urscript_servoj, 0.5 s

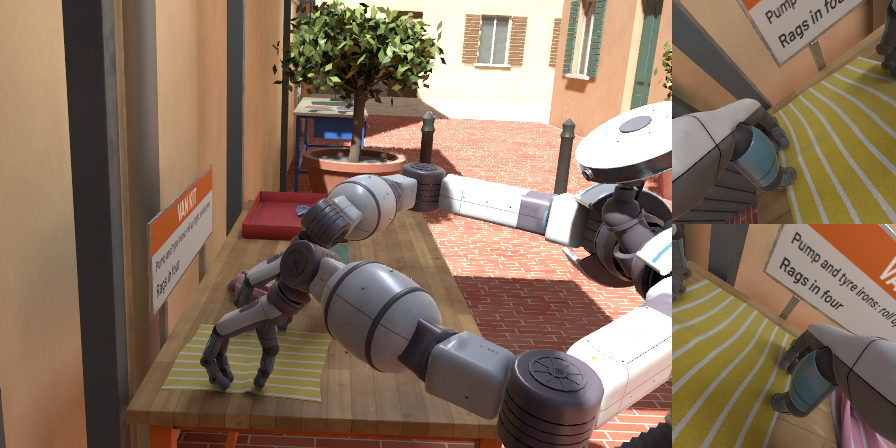R joints 132 34 -95 96 59 -73 70, 880 -69 874, 1 0 -100, 100 -6 1, 45, tips 21 24 153, 30 89 154, 6 90 154. L joints 118 44 -75 94 57 -73 46, 898 184 875, 2 1 -100, -100 8 -2, 38, tips 22 -28 153, 30 -86 155, 6 -87 155. Torso joints 266. Base. Camera 758 1289 1459, -1 -97 -26, -100 0 4
servoj([2.3036, 0.6000, -1.6496, 1.6704, 1.0261, -1.2758, 1.2271]) # right
rq_move(159) # right
set_thumb([0.021, 0.024, 0.153]) # right
set_index([0.030, 0.089, 0.154]) # right
set_middle([0.006, 0.090, 0.154]) # right
servoj([2.0596, 0.7670, -1.3054, 1.6458, 0.9959, -1.2670, 0.8083]) # left
rq_move(173) # left
set_thumb([0.022, -0.028, 0.153]) # left
set_index([0.030, -0.086, 0.155]) # left
set_middle([0.006, -0.087, 0.155]) # left
set_torso([0.266])
set_base([0.000, 0.000, 0.0000])

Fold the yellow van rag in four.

servoj([2.3041, 0.5940, -1.6441, 1.6521, 1.0305, -1.2736, 1.2130]) # right
rq_move(163) # right
set_thumb([0.021, 0.027, 0.153]) # right
servoj([2.0641, 0.7551, -1.3014, 1.6232, 0.9995, -1.2665, 0.7957]) # left
rq_move(162) # left
set_thumb([0.022, -0.026, 0.153]) # left
set_index([0.030, -0.090, 0.155]) # left
set_middle([0.006, -0.090, 0.155]) # left
set_base([0.000, 0.000, 0.0002])
